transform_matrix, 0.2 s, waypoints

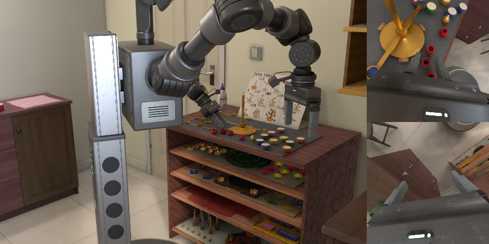R 382 -495 271, 0 0 -100, 0 100 0, 110. L 459 236 58, 48 -52 -71, -74 -68 -1, 38. Base. Camera -263 -1435 619, 29 91 -29, 95 -30 -2
right matrix: -1.000 0.000 0.000 0.382 0.000 1.000 0.000 -0.495 0.000 0.000 -1.000 0.271; gripper: 0.110
left matrix: 0.474 -0.738 0.481 0.459 -0.524 -0.675 -0.519 0.236 0.708 -0.006 -0.706 0.058; gripper: 0.038
base: 0.000 0.000 0.000

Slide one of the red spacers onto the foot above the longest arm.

left matrix: 0.473 -0.739 0.479 0.459 -0.525 -0.673 -0.521 0.235 0.708 -0.006 -0.707 0.054
